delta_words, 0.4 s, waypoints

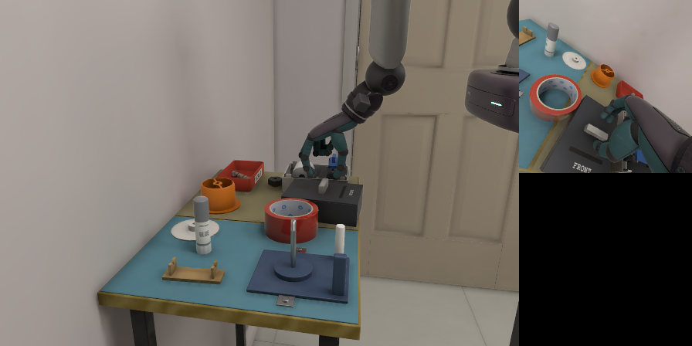R 137 290 865, 0 100 0, -93 0 38, 43, tips 15 18 124, 24 76 126, 6 76 126, -10 40 66, -22 39 60. Camera 387, -1 32 95, 100 2 0

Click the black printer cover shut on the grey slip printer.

R left 1 down 5 away 1 tipaway 0 close 2t500503500i500497500m500497500r500500500l500500500
